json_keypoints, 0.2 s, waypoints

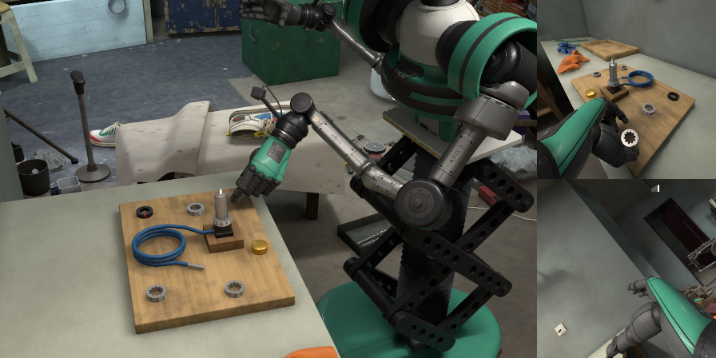R 267 -433 1093, 77 63 0, 59 -72 35, 96, tips 15 -12 123, 21 106 124, 4 106 125, -13 107 122, -28 104 102. L 502 -25 854, 51 -32 -80, -53 -85 0, 29, tips 15 -17 124, 15 -77 126, 6 -44 74, -10 -40 66, -21 -39 60. Base. Camera 920 1068 1583, -35 -78 -52, -91 41 0
{"right": {"points": [173.9, -509.3, 1093.8, 232.2, -391.3, 1072.8, 301.1, -475.1, 1114.0], "thumb": [14.9, -12.0, 123.1], "index": [21.1, 105.6, 124.2], "middle": [3.9, 106.3, 125.3], "ring": [-12.6, 106.7, 121.6], "little": [-28.1, 104.4, 102.2]}, "left": {"points": [441.6, 13.3, 950.0, 489.3, -45.4, 853.7, 515.2, -4.2, 853.7], "thumb": [14.7, -16.5, 124.2], "index": [15.0, -76.6, 125.6], "middle": [6.5, -43.8, 73.9], "ring": [-10.2, -40.4, 66.2], "little": [-21.2, -39.0, 59.8]}, "base": [0.0, 0.0, 0.000]}

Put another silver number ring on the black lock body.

{"right": {"points": [173.8, -509.3, 1093.8, 232.1, -391.3, 1072.8, 301.0, -475.0, 1114.0]}, "left": {"points": [441.1, 12.8, 944.4, 489.0, -46.4, 848.5, 514.9, -5.2, 848.4], "thumb": [14.8, -16.3, 124.2], "middle": [6.5, -43.7, 73.3], "ring": [-10.3, -40.5, 66.4], "little": [-20.8, -39.0, 59.8]}, "base": [0.0, -0.2, 0.000]}
